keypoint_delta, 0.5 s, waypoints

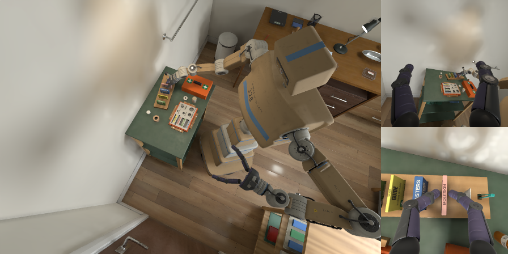R -151 1212 826, -57 81 13, 22 0 97, 17, tips 0 -17 146, 0 16 147. L 170 730 117, -81 7 59, 53 -37 77, 126, tips 0 75 146, 0 -74 147. Base. Camera 2075, 3 94 35, 100 -4 0

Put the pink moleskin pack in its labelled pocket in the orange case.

R500507500502500511497500490t500506500i500495500 L500500500 B500500500
